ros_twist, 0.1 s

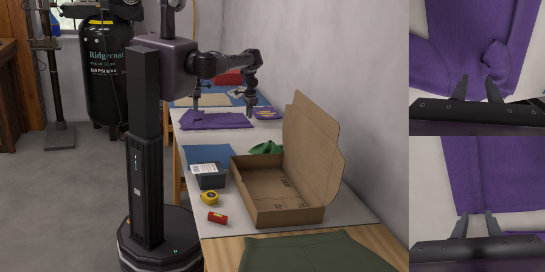R 586 -153 61, -5 -5 -100, 63 77 -7, 34. L 412 122 66, -19 -23 -96, -61 -73 29, 34. Base. Camera -1175 -1253 902, 70 57 -43, 65 -76 4

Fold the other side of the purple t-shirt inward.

right_twist: {linear: {x: 0.011, y: 0.017, z: 0.040}, angular: {x: 0.15, y: -0.16, z: 0.00}}
right_gripper: {position: 0.034}
left_twist: {linear: {x: 0.021, y: 0.024, z: 0.040}, angular: {x: 0.31, y: -0.30, z: 0.00}}
left_gripper: {position: 0.034}
cmd_vel: {linear: {x: 0.000, y: 0.000}, angular: {z: 0.00}}
